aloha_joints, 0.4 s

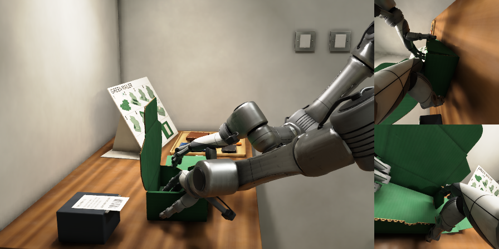R joints 37 8 -54 90 -13 -95 80, 652 -6 57, 18 -6 -98, 92 -35 19, 104, tips 10 -2 135, 25 128 125, 6 133 124, -11 129 121. L joints 50 56 -80 96 62 -1 -46, 707 181 35, 70 -16 -70, 7 98 -16, 38, tips 14 -24 134, 25 -78 135, 6 -78 135, -11 -78 131. Torso joints 778. Base. Camera 538 1118 463, 12 -97 -22, -99 -13 -1
[0.876, 0.981, -1.402, 1.674, 1.088, -0.013, -0.809, 0.37, 0.014, -0.024, 0.134, 0.025, -0.078, 0.135, 0.006, -0.078, 0.135, -0.011, -0.078, 0.131, 0.646, 0.140, -0.943, 1.572, -0.224, -1.662, 1.392, 1.00, 0.010, -0.002, 0.135, 0.025, 0.128, 0.125, 0.006, 0.133, 0.124, -0.011, 0.129, 0.121, 0.778, 0.000, 0.000, 0.000]

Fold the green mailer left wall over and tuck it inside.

[0.875, 0.986, -1.395, 1.680, 1.084, -0.018, -0.807, 0.37, 0.014, -0.024, 0.134, 0.025, -0.078, 0.135, 0.006, -0.079, 0.135, -0.011, -0.079, 0.131, 0.647, 0.140, -0.937, 1.570, -0.212, -1.661, 1.387, 1.00, 0.010, -0.003, 0.134, 0.025, 0.128, 0.125, 0.007, 0.129, 0.126, -0.011, 0.129, 0.121, 0.778, 0.000, 0.000, 0.000]
